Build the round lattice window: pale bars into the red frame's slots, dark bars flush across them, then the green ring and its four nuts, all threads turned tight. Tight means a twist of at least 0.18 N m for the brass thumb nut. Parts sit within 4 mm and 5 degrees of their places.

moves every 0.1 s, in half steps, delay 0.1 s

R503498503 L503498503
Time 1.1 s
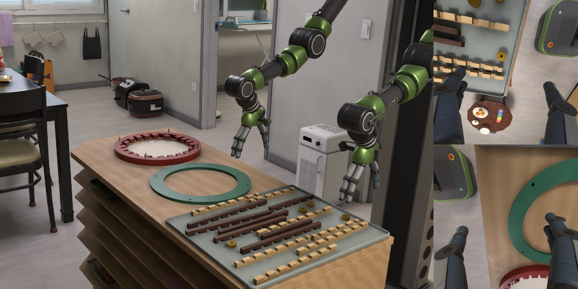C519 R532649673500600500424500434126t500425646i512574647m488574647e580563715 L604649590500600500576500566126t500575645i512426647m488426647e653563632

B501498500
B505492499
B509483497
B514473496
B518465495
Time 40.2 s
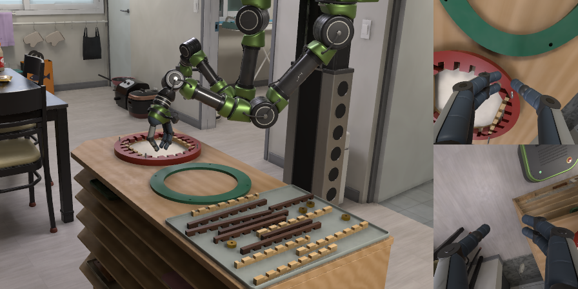C519 R466643846500600500534500406054t500464645i512535647m488535647e531646807 L457655687502600504439504421016t500517645i512484647m488484647e547629708

L634500376499462498500
L636500375497462500500
L636500375497462500500
L634500376497462500500
L632498378499462498500
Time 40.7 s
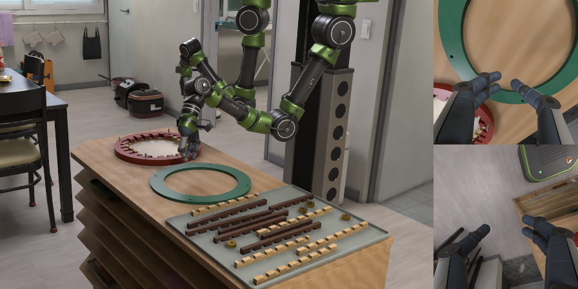C519 R466643846500600500534500406054t500464645i512535647m488535647e531646807 L483655662500600504462504407016t500517645i512484647m488484647e563637702

L632498378499462498500
L632498378499462498500
L634500376497460500500
L632500378497460500500
L634500379497462500500
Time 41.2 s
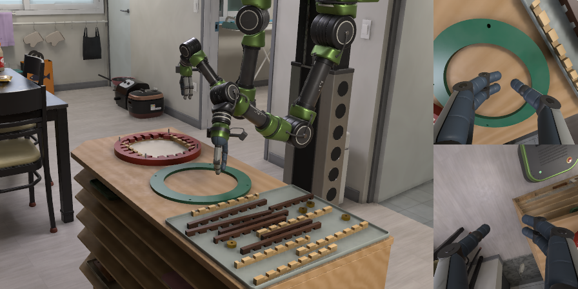C519 R466643846500600500534500406054t500464645i512535647m488535647e531646807 L512655635499600503491503400016t500517645i512484647m488484647e574640696

L634498379499462498500
L634498379497462497500
L632498378497462497500
L632500378496462498500
L632498378497462500500
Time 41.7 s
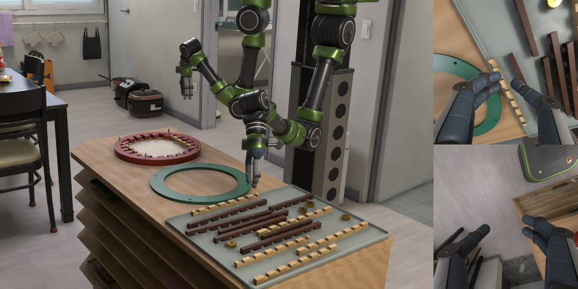C519 R466643846500600500534500406054t500464645i512535647m488535647e531646807 L538655610499600502517502402016t500517645i512484647m488484647e580640688

L631498379497462500500
L632498381499462498500
L631498379499462498500
L632500378497462500500
L631500379496462498500
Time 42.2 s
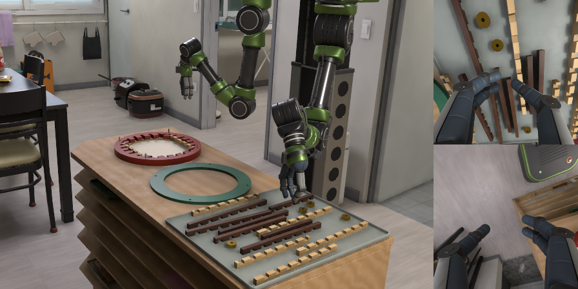C519 R466643846500600500534500406054t500464645i512535647m488535647e531646807 L561655588499600502540502408016t500517645i512484647m488484647e585636675

L628502384496464498500
L621506392497466497500
L596514413499472498500
L570522437499480498500
L539520465
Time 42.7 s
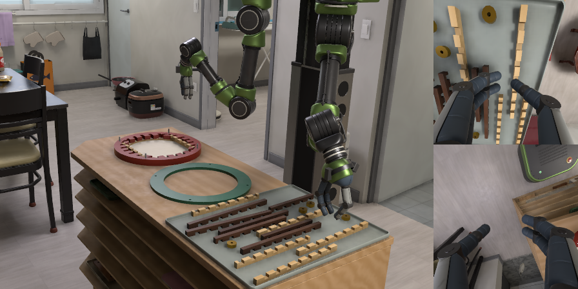C519 R466643845500600500534500406054t500464645i512535647m488535647e531646807 L583658567500600501559501419016t500517645i512484647m488484647e590628661

L519514485
L506506498497498500500
hold
L500500503
hold
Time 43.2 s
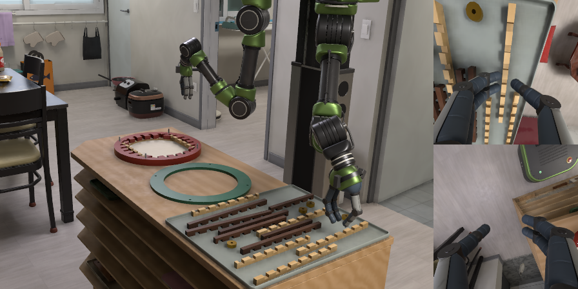C519 R466643845500600500534500406054t500464645i512535647m488535647e531646807 L585660565500600500561500421016t500517645i512484647m488484647e591628660

L501500502
hold
hold
hold
L500498503
L498498504
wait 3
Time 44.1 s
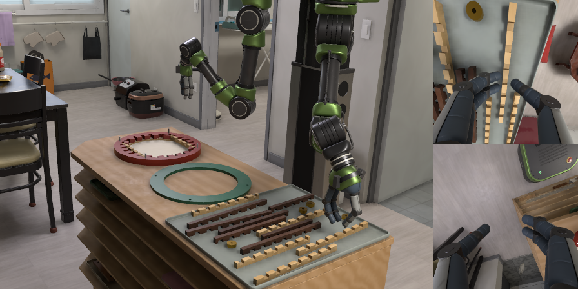C519 R466643845500600500534500406054t500464645i512535647m488535647e531646807 L585660565500600500561500421016t500517645i512484647m488484647e591628661

hold
L500516503t500503500i500497500m500497500
L498532504
L498542504m500498500
L500540503i500499500
L501532502
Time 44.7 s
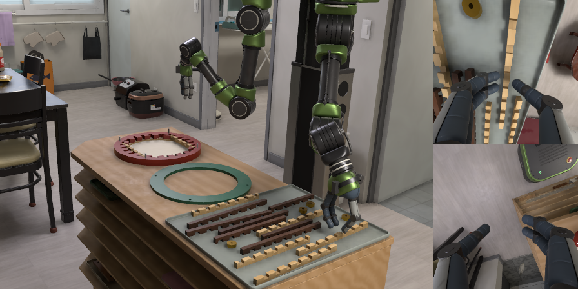C519 R466643845500600500534500406054t500464645i512535647m488535647e531646807 L584665565500600500561500421021t500520645i512481647m488482647e591629662

L501526502
hold
hold
hold
hold
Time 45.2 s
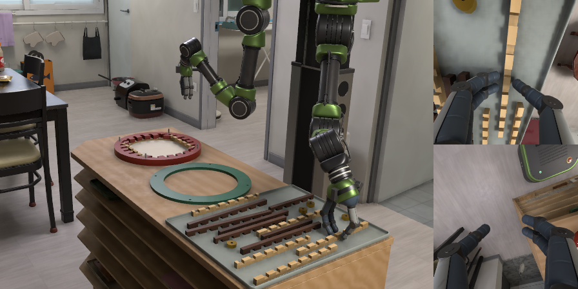C519 R466643845500600500534500406054t500464645i512535647m488535647e531646807 L584669565500600500561500421021t500520645i512482647m488482647e591630662

L500500503t500497500i500505500m500504500
L501502502t500496500m500505500
Li500505500m500505500
L501500502t500496501i500506500m500505500
Lt500496500i500506500m500505500
Lt500495500i500506500m500505500
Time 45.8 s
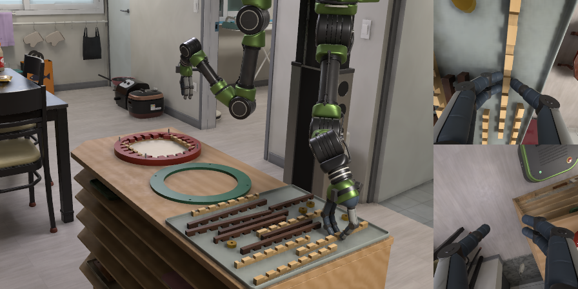C519 R466643845500600500534500406054t500464645i512535647m488535647e531646807 L584669565500600500561500421009t500515646i512488647m488488647e591630663

Lt500500499i500501500m500503500
Lt500495498i500504498m500503498
L501494502t500490496i500508496m500506497
L501486502t500487495i500510496m500509496
L501468502i500509496
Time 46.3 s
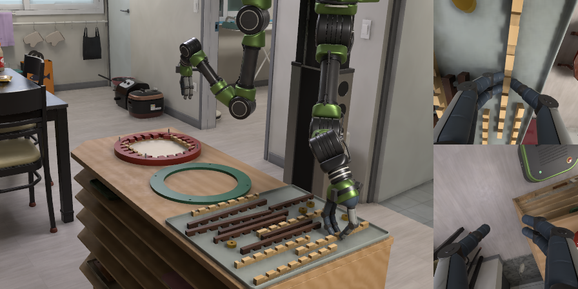C519 R466643845500600500534500406054t500464645i512535647m488535647e531646807 L584669565500600500561500421007t500514645i512490647m488489647e591630663

L499452506500502500500
L485440520500506500500
L466434541500512500500
L436440573500520500500
L409450604501528502500
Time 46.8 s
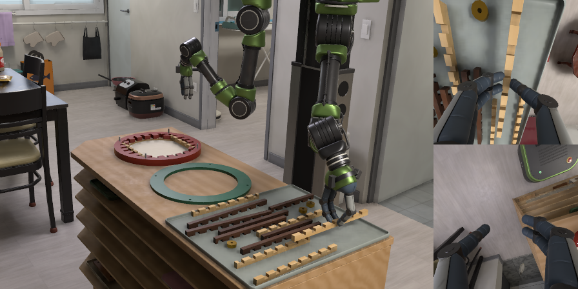C519 R466643845500600500534500406054t500464645i512535647m488535647e531646807 L580658570500600500557500418007t500513645i512490647m488489647e590631664

L390464624501534502500
L382476634503538500500
L380488638503540500500
L379494639503540500500
L379498639503540500500
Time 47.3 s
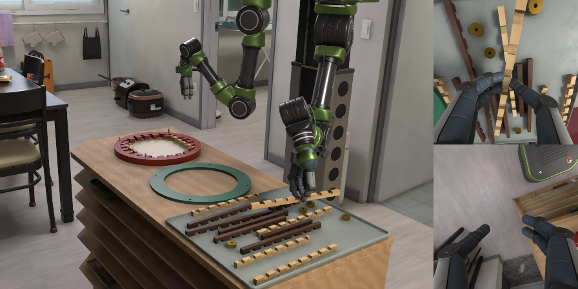C519 R466643846500600500534500406054t500464645i512535647m488535647e531646807 L557654596500600500534500406007t500513645i512490647m488489647e585638681

L377498637503540500500
L379500639503540500500
L377500637504540502500
L377500640504540502500
L376500639504540502500
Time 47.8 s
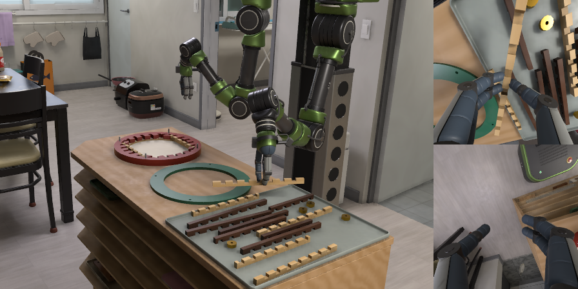C519 R466643846500600500534500406054t500464645i512535647m488535647e531646807 L530654626501600502505502400007t500513645i512490647m488489647e582642694

L376500639501540502500
L377500637501540502500
L377500637503540500500
L379500639503540500500
L377500637503540500500
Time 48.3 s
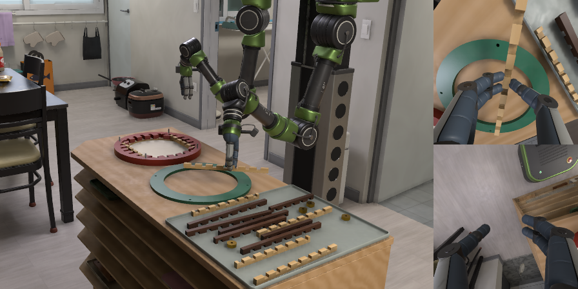C519 R466643846500600500534500406054t500464645i512535647m488535647e531646807 L508654651501600502480502402007t500513645i512490647m488489647e576642702

L377500637504540502500
L377500637504540502500
L377498637503540500500
L377498637501538502500
L377498637501538502500
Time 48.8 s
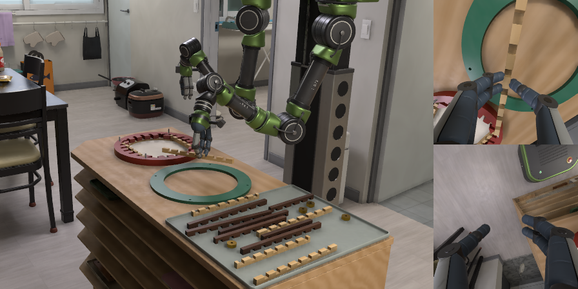C519 R466643846500600500534500406054t500464645i512535647m488535647e531646807 L481654681503600503452504412007t500513645i512490647m488489647e565638707

L379498639503538500500
L379498639503540500500i500509496m500510496
L379498639503540500500
L379500636501540502500
L381502635501540502500
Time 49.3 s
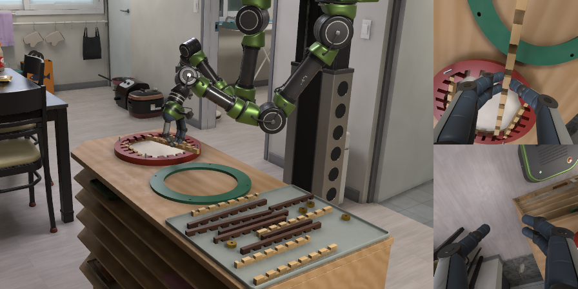C519 R466643846500600500534500406054t500464645i512535647m488535647e531646807 L459654706504600503432505427007t500513645i512490646m488489647e549630716

L385508631503538500500
L404520610504532502500
L428532583503524503500
L459540547501514502500
L479542522
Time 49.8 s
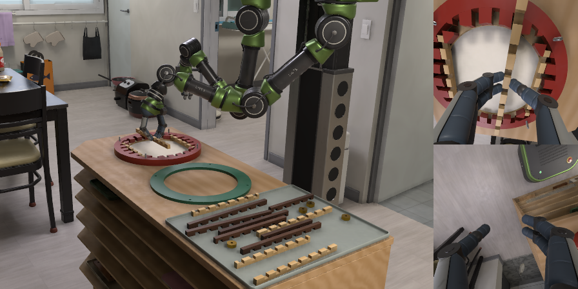C519 R466643846500600500534500406054t500464645i512535647m488535647e531646807 L440659727505600503418506443007t500513645i512490646m488489647e537619724

L494532505
L500518500t500493498i500506498m500507497
hold
L504502499501500502500
Lt500492497
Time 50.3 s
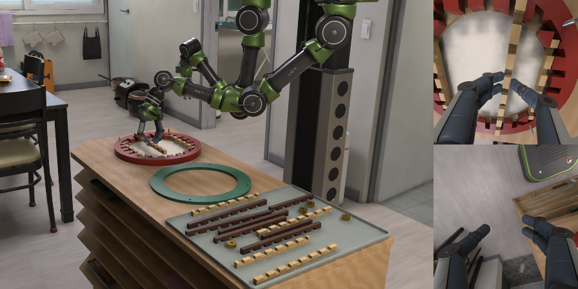C519 R466643846500600500534500406054t500464645i512535647m488535647e531646807 L440663728505600503418506443007t500514646i512490647m488489646e536619724

hold
L502498499
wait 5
L503498497
hold
L505498496
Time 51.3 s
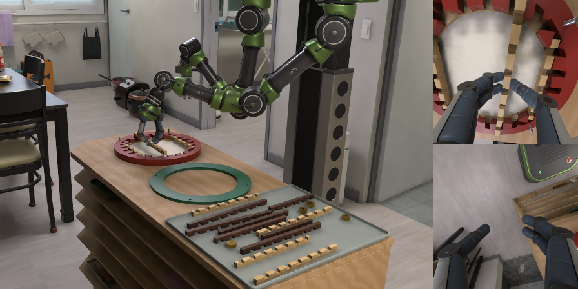C519 R466643846500600500534500406054t500464645i512535647m488535647e531646807 L440663727505600503418506443007t500514645i512490647m488489646e537620724

hold
hold
hold
L503498500
L504498502498498501500
L504500502500494503500
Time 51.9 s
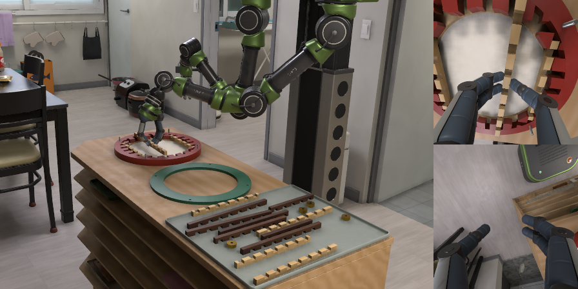C519 R466643846500600500534500406054t500464645i512535647m488535647e531646807 L440663727505600503418506443007t500514645i512490647m488489646e537620724

L504502502501492504500
L504504502503490503500
L504506502
L504508502
L503510500
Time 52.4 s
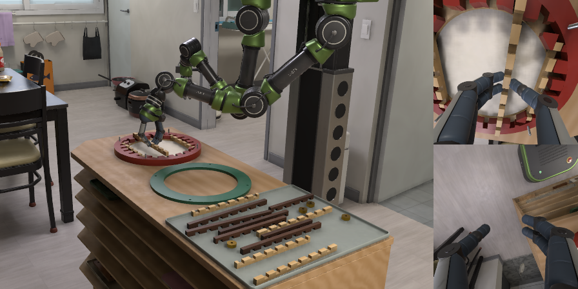C519 R466643846500600500534500406054t500464645i512535647m488535647e531646807 L440664728503600504421505439007t500514645i512490647m488489646e538620724

L504510499
L504510499
L504512499
L502512499
L502512499
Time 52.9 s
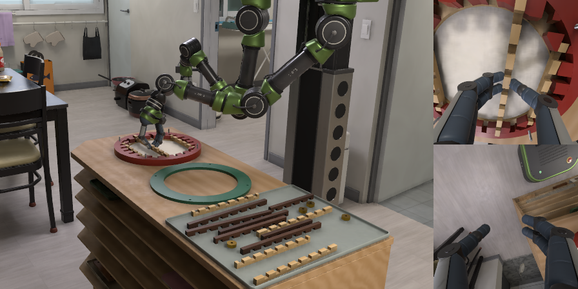C519 R466643846500600500534500406054t500464645i512535647m488535647e531646807 L440667728503600504421505439007t500514645i512490647m488489646e538621724

L502510499
L503510500
hold
hold
hold
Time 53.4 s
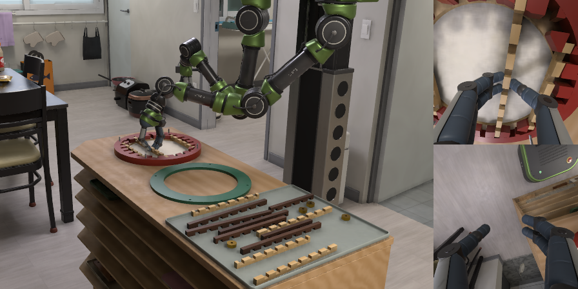C519 R466643846500600500534500406054t500464645i512535647m488535647e531646807 L440668728503600504421505439009t500515646i512489648m488488647e538621724

Lt500496499i500503499m500504499
L503498500t500499500i500500501m500500501
Lt500502500i500498500m500498500
L503496500t500503500i500497500m500497500
L503478500t500503499i500497499m500497499
L505456496t500502500
L516440484500494500500i500496500m500498500
L533440465500488500500i500497500m500498500
L562448433500478500500
